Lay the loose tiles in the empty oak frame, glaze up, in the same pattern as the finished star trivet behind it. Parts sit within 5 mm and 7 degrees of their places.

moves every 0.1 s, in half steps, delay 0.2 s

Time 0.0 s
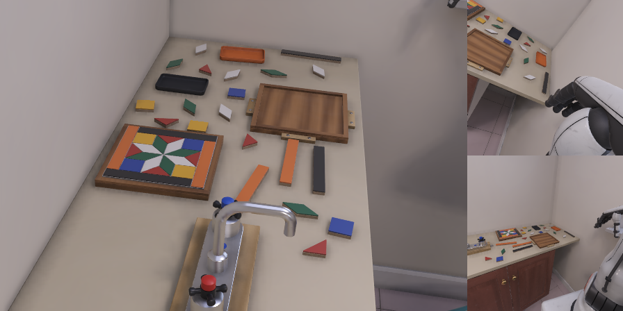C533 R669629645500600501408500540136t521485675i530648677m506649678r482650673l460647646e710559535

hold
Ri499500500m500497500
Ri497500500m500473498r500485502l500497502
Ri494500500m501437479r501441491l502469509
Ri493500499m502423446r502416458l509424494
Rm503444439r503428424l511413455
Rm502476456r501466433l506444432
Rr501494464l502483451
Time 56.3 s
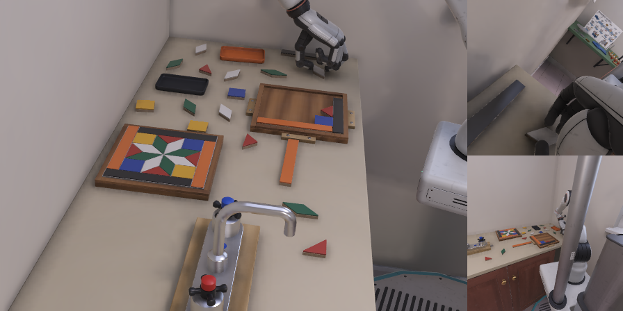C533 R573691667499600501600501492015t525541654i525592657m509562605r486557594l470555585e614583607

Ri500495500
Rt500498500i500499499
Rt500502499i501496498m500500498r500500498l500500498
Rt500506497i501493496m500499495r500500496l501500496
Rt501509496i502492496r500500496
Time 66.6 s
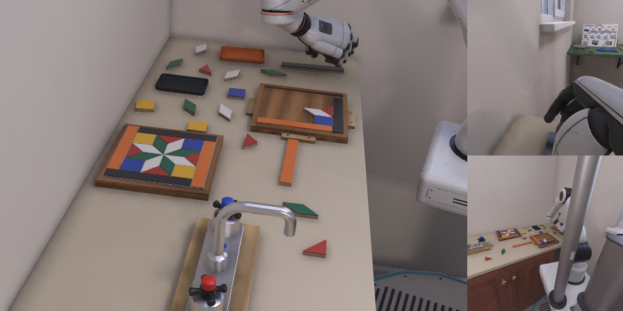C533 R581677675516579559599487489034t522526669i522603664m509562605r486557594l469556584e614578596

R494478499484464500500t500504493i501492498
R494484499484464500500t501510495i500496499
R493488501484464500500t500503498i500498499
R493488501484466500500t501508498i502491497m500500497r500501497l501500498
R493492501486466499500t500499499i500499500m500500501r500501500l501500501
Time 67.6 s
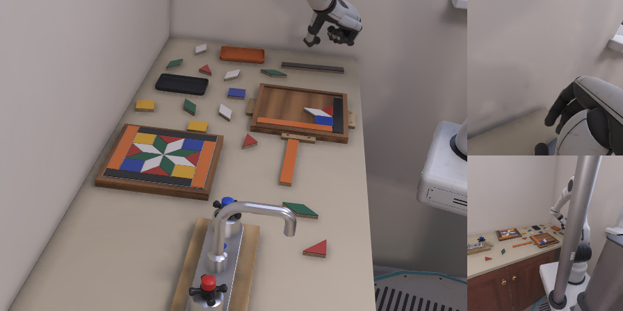C533 R575672674488593534584492554016t524539655i524592656m509562606r486557594l470556585e635565586

R491500502486464493500
R490500501486466493500
R490502501488468492500
R490506501488468489500
R490508501488466489500
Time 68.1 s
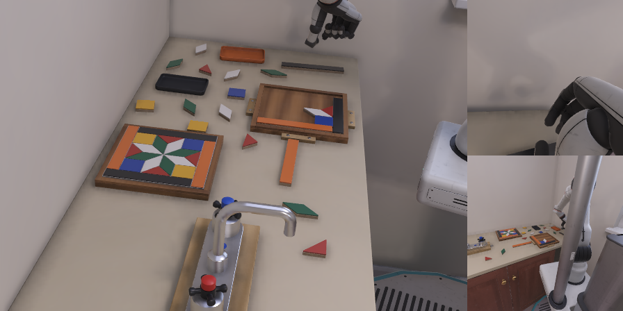C533 R572672674486598517561495579015t524541655i524592656m509562606r486557594l470556585e640563585

R490510501489466491500
R490514501491468489500
R490522501491468489500
R490532501492470491500
R492540499495476491500
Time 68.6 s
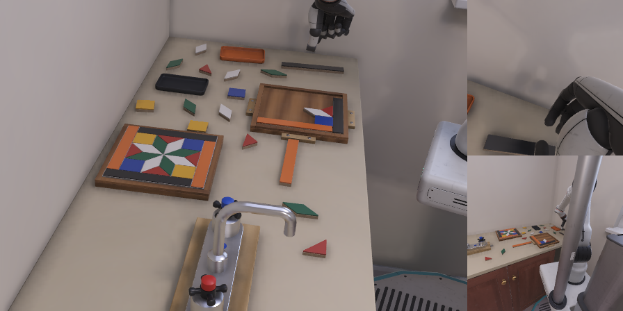C533 R568678673496600503530499595015t524541655i524592656m509562606r486557594l470556585e640563586

R496542498498486494500
R499536498499492498500
R503520500
hold
hold
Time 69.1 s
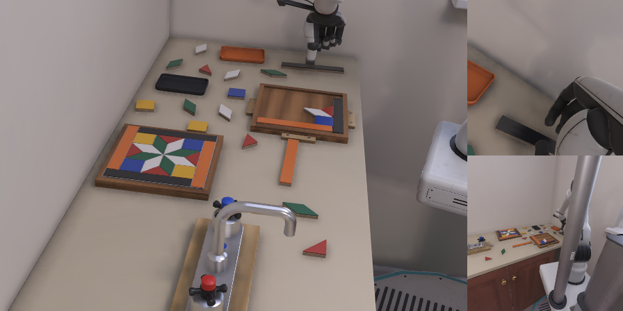C533 R567686673500600500520500598015t524541655i524592656m509562606r486557594l470556585e636565589

hold
R500488500
R500482497
R502490496500492500500
R503506497500482500500
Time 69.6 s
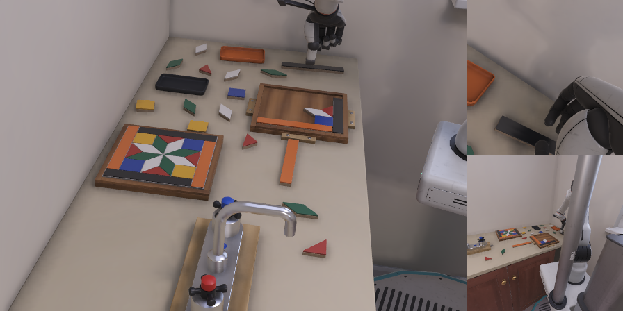C533 R567684673499600500520500598015t524541655i524592656m509562606r486557594l470556585e637565589

R504518499500482500500
R503522497500488500500
R502514499500494500500
R502504499
hold
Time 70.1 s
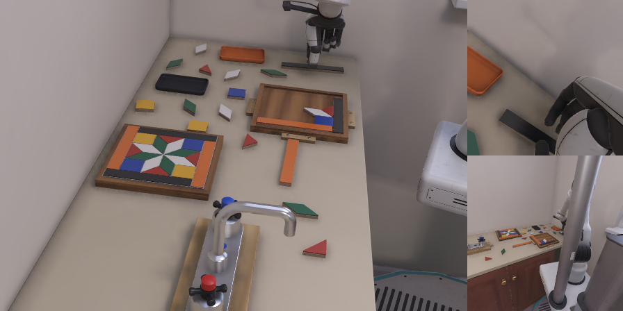C533 R568688673500600500508500600015t524541655i524592656m509562606r486557594l470556585e638564589

hold
R502510499
R502518499t500502500i500498500
R502516499t500504500i501495500
R502502499501498502500
Rt500503500i501495500
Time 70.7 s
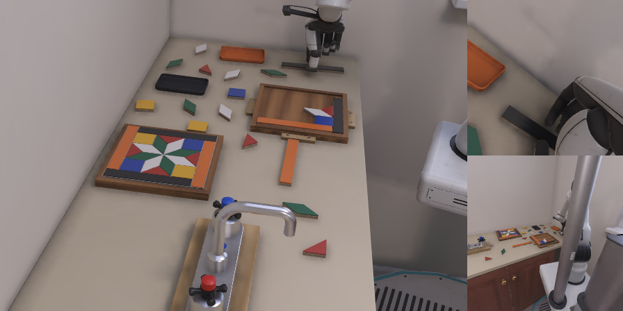C533 R568691672500600500508500600012t525542655i525591656m509562606r486557594l470556585e636565590

Rt500502500i500495500
Rt500502500
Rt500503500i500495500
Rt500502498i500497498m500500499r500500499l500500499
Rt501507496i502492496m500500496r500500496l500500496
Rt501513493i502487492m500499495
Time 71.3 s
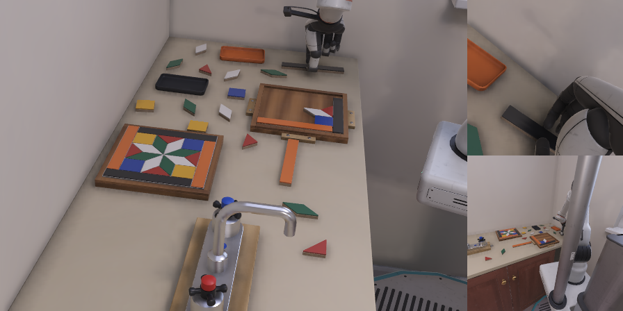C533 R568691672499600500507500600007t524545655i525585657m509562606r486557594l470556585e637565589

Rt502515493i503487493m500500495r500500496l501501496
R501492502t502516493i503485493m500500495r500500496l501501496
R502480499t501516493m500500495r500500496
R497462490500494500500m500500496r500501496l500501497
R489452478500486500500m500500496r499501496l500501497
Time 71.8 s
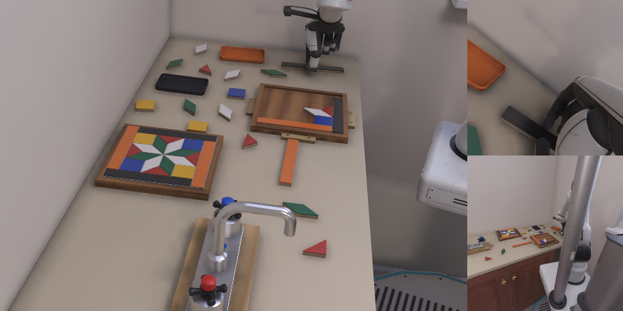C533 R568688672499600500506500600007t525545655i526585657m509561597r486557587l470557578e638564589

R481454461500476500500m500500496r499501496l500501497
R472462448500466500500t502516493m500500496r499501496l500501497
R471474443500462500500m500501496r500501497l500501497
R470482442498462501500
R471488441497462500500m500502498r500502498l500501498
